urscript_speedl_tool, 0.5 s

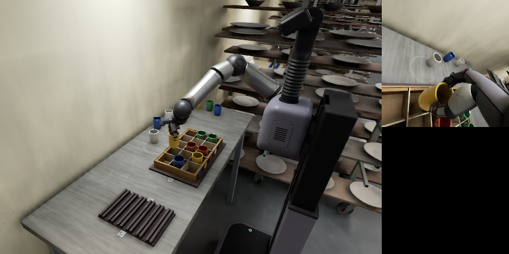R -60 556 874, 0 100 0, -31 0 95, 41, tips 13 11 104, 20 64 105, 5 66 106, -8 35 47. Base. Camera 696, 2 50 86, 100 -4 0

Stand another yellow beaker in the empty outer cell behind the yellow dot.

speedl(in_tool([0.003, -0.003, 0.066, 0.00, -0.04, 0.00]), a=5)
rq_move(170)
set_thumb([0.000, 0.000, 0.000])
set_index([0.000, 0.000, 0.000])
set_middle([0.000, 0.000, 0.000])
set_ring([0.000, 0.000, 0.000])
set_base([0.000, 0.000, 0.000])
